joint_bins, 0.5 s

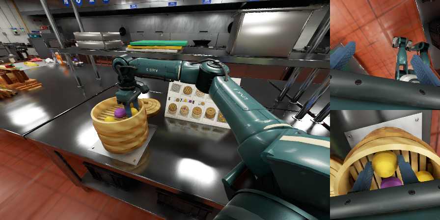R joints 102 28 -94 76 -80 94 7, 540 -148 982, -1 0 -100, -66 75 0, 47. L joints -4 136 19 85 136 -103 10, 372 402 1208, 0 0 -100, 0 -100 0, 110. Torso joints 336. Base. Head -32 34. Camera 105 -47 1282, 70 -44 -56, -53 -85 0

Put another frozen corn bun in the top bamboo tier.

124 129 127 130 125 124 128 144 128 128 128 128 128 128 128 255 128 128 128 128 128 128
